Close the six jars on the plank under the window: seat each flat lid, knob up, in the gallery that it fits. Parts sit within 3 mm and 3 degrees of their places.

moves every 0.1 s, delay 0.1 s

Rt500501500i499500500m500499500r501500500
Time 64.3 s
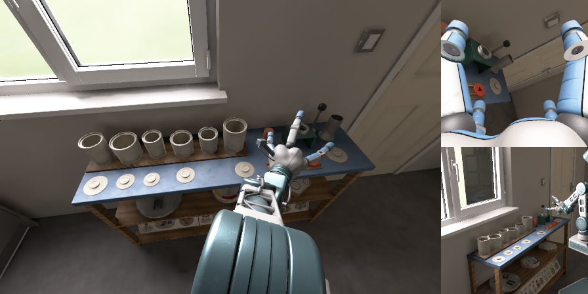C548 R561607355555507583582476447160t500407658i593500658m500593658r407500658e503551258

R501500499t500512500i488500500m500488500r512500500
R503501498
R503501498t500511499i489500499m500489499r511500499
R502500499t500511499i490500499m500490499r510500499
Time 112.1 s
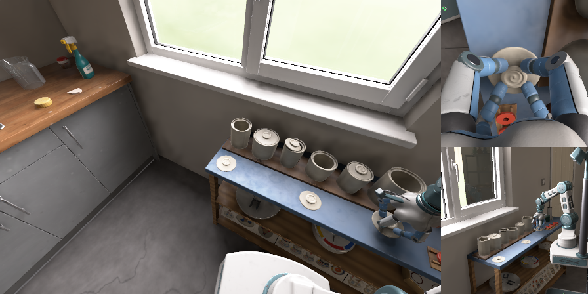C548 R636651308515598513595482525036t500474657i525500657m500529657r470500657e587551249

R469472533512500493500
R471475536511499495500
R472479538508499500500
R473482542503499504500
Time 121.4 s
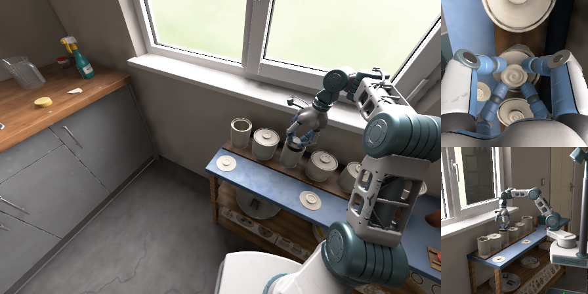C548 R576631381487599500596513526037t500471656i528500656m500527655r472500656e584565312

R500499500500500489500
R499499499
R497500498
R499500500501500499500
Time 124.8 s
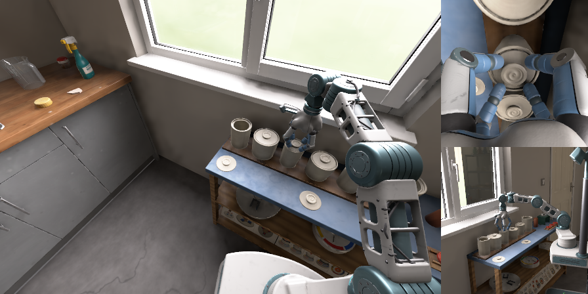C548 R577635381500600500597500526050t500465657i534500657m500535657r466500657e581578309

R500486500t500506498i490500497m500490497r510500497
R501486491503500500500t500510497i485500495m500485495r515500495
R504490481508500499500t500499501i500500501m500500501r501500500e494484463
R507494470512500498500i508500503m500507503r493500503
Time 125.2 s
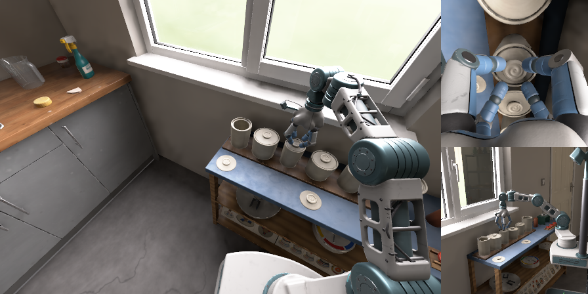C548 R577630378500600503597499526032t500473655i524500654m500524654r476500654e581573301

R506499464515500497500
R506505460516500497500
R506509457515500497500e493472427
R506514456513500497500m500501500r499500500e495470435
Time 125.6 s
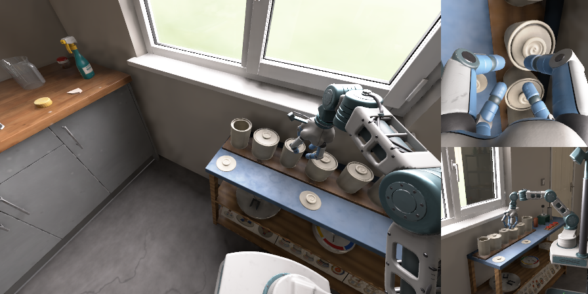C547 R580631364504597525596489525046t500467657i533500657m500533658r467500658e577562272

R507519457511500497500e497474444
R507521458506500497500e501481457
R507522459502501498500e504486469
R507523463499501499500e505490478
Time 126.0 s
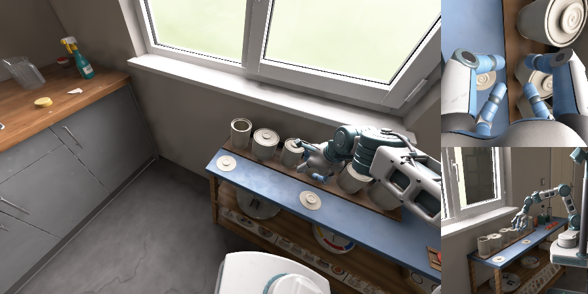C548 R583639346509592538596481522047t500467657i534500658m500533658r467500658e577553252

R506521466498500499500e503493483
R505518472497500499500e502496487
R504515477e503498491
R502509487
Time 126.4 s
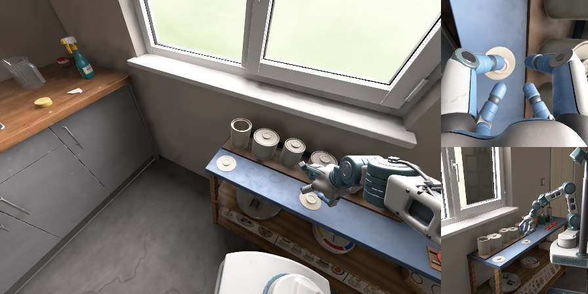C548 R585648332511592537595480522047t500467657i534500658m500533658r467500658e578551245

R501503495
R500501499499500499500
hold
hold
